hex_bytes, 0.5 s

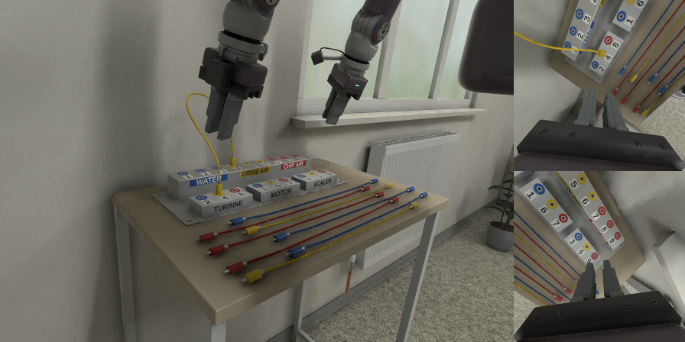R 195 95 808, -20 93 31, -19 -35 92, 18. L -59 95 537, -22 96 19, 82 29 -50, 18. Base. Camera 284, 2 30 95, 100 -6 0

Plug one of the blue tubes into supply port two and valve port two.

3177C68B08963F965AD029249098A979547FAFDCED800800800
